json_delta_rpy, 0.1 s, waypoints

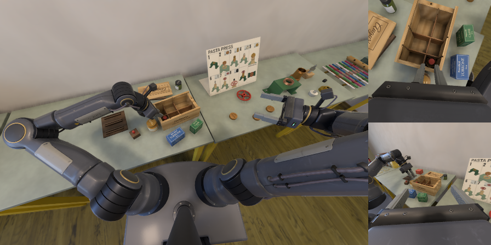R 311 -332 274, 57 80 -21, 80 -59 -6, 110. L 412 91 128, 24 -38 -90, -85 -53 0, 24. Base. Camera 39 -7 651, 50 -5 -86, -9 -100 0

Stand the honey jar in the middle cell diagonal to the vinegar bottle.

{"right": {"position": {"x": 0.0, "y": 0.2, "z": 0.1}}, "left": {"position": {"x": -12.2, "y": 45.0, "z": -15.6}, "rotation": {"roll": 0.0, "pitch": 0.1, "yaw": 19.7}, "grip": 0.58}}
